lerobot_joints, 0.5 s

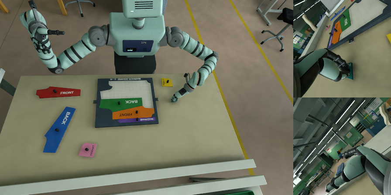R joints 41 58 61 127 -119 101 -109, 373 -349 1267, 39 91 10, 92 -40 3, 81, tips 13 -10 103, 18 89 104, 3 89 105. L joints 30 71 -12 126 -116 79 143, 437 234 847, 0 0 -100, -48 88 0, 7, tips 12 -27 104, 20 -46 106, 5 -46 105. Torso joints 155. Base. Camera 852 -103 1692, -46 15 -88, 12 99 11
{"right_j1.pos": 41.4, "right_j2.pos": 58.3, "right_j3.pos": 60.9, "right_j4.pos": 127.4, "right_j5.pos": -119.4, "right_j6.pos": 100.6, "right_j7.pos": -108.7, "right_grip.pos": 100, "right_thumb_x.pos": 12.6, "right_thumb_y.pos": -10.3, "right_thumb_z.pos": 103.3, "right_index_x.pos": 17.8, "right_index_y.pos": 89.0, "right_index_z.pos": 104.3, "right_middle_x.pos": 3.4, "right_middle_y.pos": 89.5, "right_middle_z.pos": 105.3, "left_j1.pos": 29.7, "left_j2.pos": 71.4, "left_j3.pos": -12.0, "left_j4.pos": 125.6, "left_j5.pos": -116.3, "left_j6.pos": 78.8, "left_j7.pos": 142.7, "left_grip.pos": 8, "left_thumb_x.pos": 12.5, "left_thumb_y.pos": -27.2, "left_thumb_z.pos": 104.2, "left_index_x.pos": 20.2, "left_index_y.pos": -46.3, "left_index_z.pos": 105.7, "left_middle_x.pos": 5.0, "left_middle_y.pos": -46.3, "left_middle_z.pos": 104.8, "t1.pos": 155.2, "forward.pos": 0.0, "left.pos": 0.0, "turn_left.pos": 0.0}

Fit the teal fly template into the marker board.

{"right_j1.pos": 41.4, "right_j2.pos": 58.3, "right_j3.pos": 61.0, "right_j4.pos": 127.4, "right_j5.pos": -119.4, "right_j6.pos": 100.6, "right_j7.pos": -108.7, "right_grip.pos": 100, "right_thumb_x.pos": 12.6, "right_thumb_y.pos": -10.2, "right_thumb_z.pos": 103.3, "right_index_x.pos": 17.8, "right_index_y.pos": 89.0, "right_index_z.pos": 104.3, "right_middle_x.pos": 3.4, "right_middle_y.pos": 89.4, "right_middle_z.pos": 105.3, "left_j1.pos": 32.9, "left_j2.pos": 73.6, "left_j3.pos": -9.6, "left_j4.pos": 126.2, "left_j5.pos": -113.3, "left_j6.pos": 82.1, "left_j7.pos": 143.5, "left_grip.pos": 0, "left_thumb_x.pos": 13.5, "left_thumb_y.pos": -35.7, "left_thumb_z.pos": 101.5, "left_index_x.pos": 18.9, "left_index_y.pos": -39.4, "left_index_z.pos": 103.7, "left_middle_x.pos": 4.8, "left_middle_y.pos": -41.5, "left_middle_z.pos": 103.0, "t1.pos": 155.2, "forward.pos": 0.0, "left.pos": -0.1, "turn_left.pos": 0.0}
